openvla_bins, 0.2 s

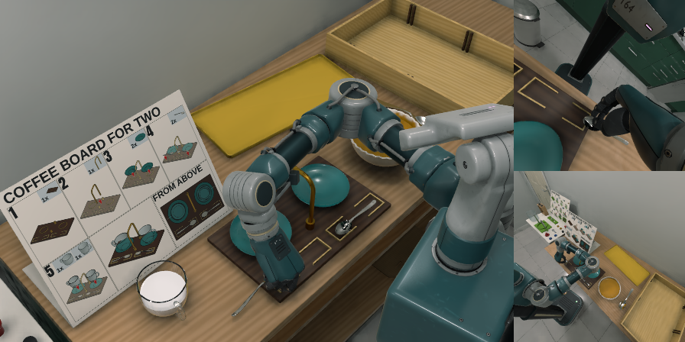R 42 207 1225, -15 58 80, 70 63 -33, 0, tips 15 40 124, 23 52 125, 6 52 125, -10 41 57, -22 41 52. Base. Camera 1090, -1 -69 -72

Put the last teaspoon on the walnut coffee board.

155 105 142 125 126 124 0 128 128 128 128 128 128 128 128 128 128 128 128 128 129 127 128 128 128
